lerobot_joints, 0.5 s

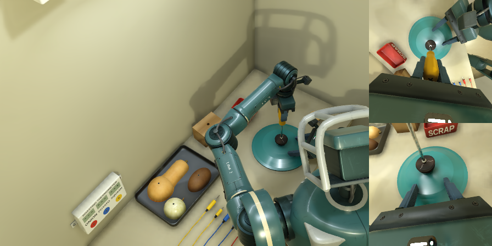R joints 15 31 -35 114 -141 57 -4, 465 -69 37, 51 56 -66, 73 -68 -1, 64. L joints 85 4 -74 70 -100 103 150, 502 -25 201, 0 0 -100, -100 8 0, 27. Torso joints 451. Base. Camera -491 410 1552, 62 -6 -78, -23 -97 -11
{"right_j1.pos": 15.5, "right_j2.pos": 30.8, "right_j3.pos": -35.4, "right_j4.pos": 113.6, "right_j5.pos": -140.8, "right_j6.pos": 56.7, "right_j7.pos": -4.4, "right_grip.pos": 59, "left_j1.pos": 85.1, "left_j2.pos": 3.9, "left_j3.pos": -74.2, "left_j4.pos": 70.1, "left_j5.pos": -99.8, "left_j6.pos": 103.0, "left_j7.pos": 149.9, "left_grip.pos": 24, "t1.pos": 451.2, "forward.pos": 0.0, "left.pos": 0.0, "turn_left.pos": 0.0}

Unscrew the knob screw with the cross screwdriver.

{"right_j1.pos": 15.6, "right_j2.pos": 30.5, "right_j3.pos": -35.7, "right_j4.pos": 112.9, "right_j5.pos": -140.9, "right_j6.pos": 57.0, "right_j7.pos": -4.5, "right_grip.pos": 59, "left_j1.pos": 86.0, "left_j2.pos": 4.0, "left_j3.pos": -74.2, "left_j4.pos": 69.9, "left_j5.pos": -98.9, "left_j6.pos": 103.0, "left_j7.pos": 143.5, "left_grip.pos": 0, "t1.pos": 450.8, "forward.pos": 0.0, "left.pos": 0.0, "turn_left.pos": 0.0}
